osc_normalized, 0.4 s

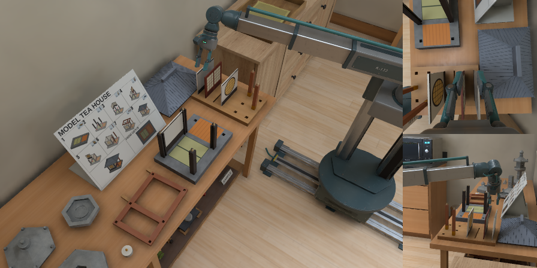R 393 -840 201, 45 0 -89, -2 -100 0, 30. Base. Camera 1373 -176 1182, -52 -35 -78, -56 83 0

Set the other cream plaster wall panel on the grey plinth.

[-0.229, -0.050, -0.240, 0.001, -0.007, -0.001, 0.38, 0.000, 0.000, 0.000]
